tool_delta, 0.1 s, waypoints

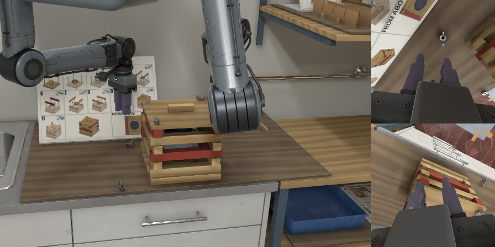R 123 417 1145, -4 100 3, -67 0 -75, 30. L -190 534 1410, 0 100 0, 68 0 -73, 30. Base. Camera 680, 2 38 92, 100 -4 0

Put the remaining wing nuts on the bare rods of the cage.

R499499501500500500500 L500499499499500501500 B482518431
